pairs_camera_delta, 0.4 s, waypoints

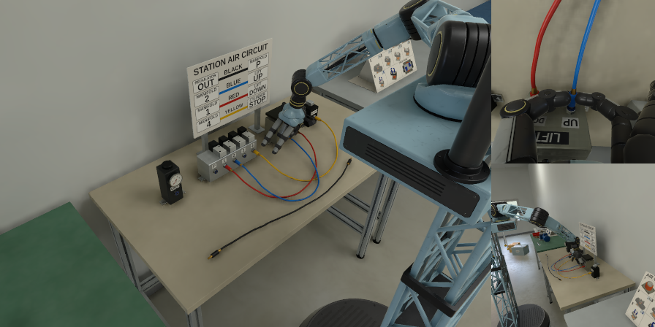R 183 -111 1666, -12 72 69, -69 44 -58, 5, tips 0 -15 157, 30 126 155, 0 13 159, -30 127 155. Base. Camera 1008, 0 -78 -63

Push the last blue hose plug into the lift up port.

position x=-9 y=-7 z=+6 rotation rx=+0.1 ry=-0.1 rz=+0.0 grip=-5 thumb thumb_x=+0 thumb_y=+17 thumb_z=-10 index index_x=+0 index_y=+0 index_z=+0 middle middle_x=+0 middle_y=-26 middle_z=-17 ring ring_x=+0 ring_y=+0 ring_z=+0 | base forward=+0 left=+0 turn_left=+0.0
